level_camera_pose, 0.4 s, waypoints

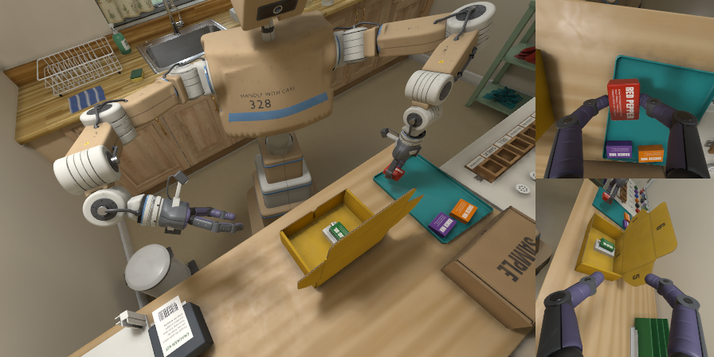R -131 464 237, 86 50 6, 41 -63 -66, 56, tips 0 -37 146, 0 36 147. L 350 670 497, 0 100 -1, 75 0 66, 35, tips 0 26 146, 0 -26 146. Base. Camera 1609, -9 80 60, 99 12 0
R467616309586550506541437434056t500500500i500500500 L588668374500600499575500566035t500500500i500500500 B500500500

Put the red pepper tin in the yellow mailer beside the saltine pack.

Rt500499500 L573663362500600500599500512020t500490497i500515496
